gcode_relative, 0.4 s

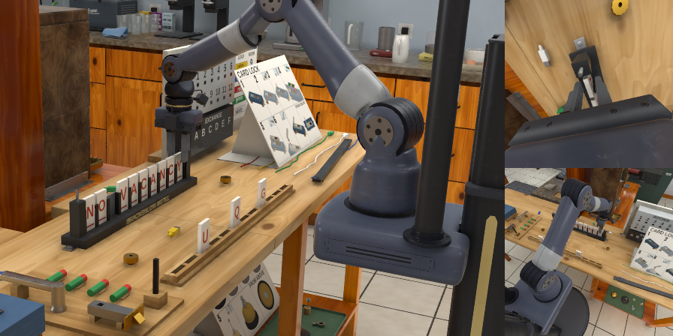R 609 -109 884, 0 0 -100, -100 0 0, 26. Base. Camera -239 1512 1389, 36 -89 -28, -92 -38 5

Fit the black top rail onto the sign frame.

G91 G1 X-1.0 Y-1.3 Z13.9 A0.0 B0.0 C0.0 S41.7
